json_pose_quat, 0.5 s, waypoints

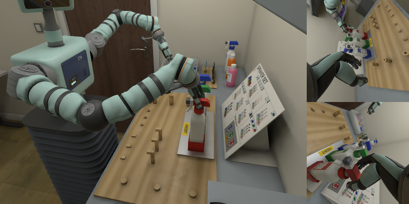R 627 -62 248, 42 -1 -91, 1 100 0, 49, tips 13 8 104, 20 70 105, 5 70 105. L 428 336 271, 28 20 -94, -57 82 0, 36, tips 13 -15 105, 20 -64 106, 5 -63 105. Base. Camera 635 -724 647, -24 82 -52, 97 24 -5
{"right": {"position": [0.627, -0.062, 0.248], "rotation": [0.215, 0.006, 0.977, -0.002], "gripper": 0.049, "thumb": [0.013, 0.008, 0.104], "index": [0.020, 0.070, 0.105], "middle": [0.005, 0.070, 0.105]}, "left": {"position": [0.428, 0.336, 0.271], "rotation": [0.166, -0.296, 0.939, 0.053], "gripper": 0.036, "thumb": [0.013, -0.015, 0.105], "index": [0.020, -0.064, 0.106], "middle": [0.005, -0.063, 0.105]}, "base": [0.000, 0.000, 0.000]}

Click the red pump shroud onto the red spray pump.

{"right": {"position": [0.608, -0.067, 0.271], "rotation": [0.215, 0.017, 0.976, -0.005], "gripper": 0.050, "middle": [0.005, 0.071, 0.105]}}
